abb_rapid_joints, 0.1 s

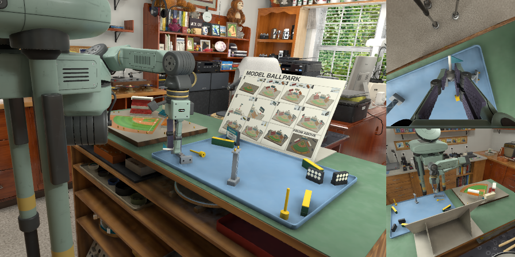R joints -62 110 62 143 56 90 118, 468 -74 57, 0 0 -100, 39 92 0, 17. Torso joints 608. Base. Camera -66 -699 349, 67 69 -27, 73 -68 5
MoveAbsJ [-62.5,109.8,62.1,142.6,56.3,90.1,117.6], vmax, fine, tool0;
g_MoveTo 16.8;
Set_torso [608.0];
Set_base [0.0,0.0,0.0];

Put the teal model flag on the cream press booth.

MoveAbsJ [-55.9,109.9,63.0,140.7,57.1,90.5,101.4], vmax, fine, tool0;
g_MoveTo 12.2;
Set_base [0.0,-0.1,0.0];
